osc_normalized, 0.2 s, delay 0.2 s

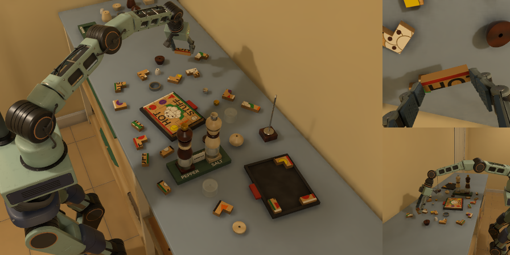R 726 426 91, 30 33 -89, -75 66 -1, 77. Base. Camera 93 -962 1135, 31 63 -72, 90 -44 0

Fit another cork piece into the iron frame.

[0.000, 0.000, 0.000, 0.000, 0.000, 0.000, -0.04, 0.000, -0.072, 0.000]
